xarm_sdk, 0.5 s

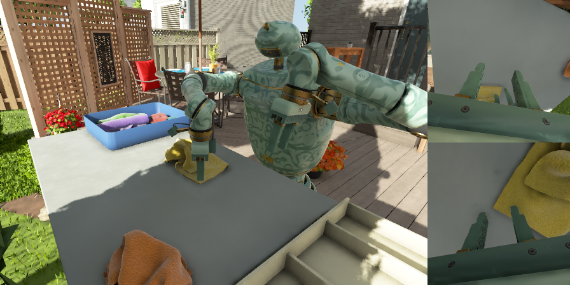R 582 68 842, -3 -5 -100, -61 -79 5, 37. L 483 270 977, 17 -13 -98, 98 10 16, 45. Base. Camera 975 620 1232, -58 -72 -39, -78 62 1
right.set_servo_cartesian([582.1, 68.0, 842.0, 176.9, -0.4, -37.9])
right.set_gripper_position(288)
left.set_servo_cartesian([482.6, 269.7, 976.6, 170.7, 8.6, 94.6])
left.set_gripper_position(347)
base.move(0.0, 0.0, 0.0)

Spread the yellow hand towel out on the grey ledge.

right.set_servo_cartesian([580.2, 67.8, 816.4, 176.8, -0.3, -37.6])
left.set_servo_cartesian([482.4, 269.5, 976.8, 170.7, 8.6, 94.6])
base.move(0.0, -0.1, 0.0)
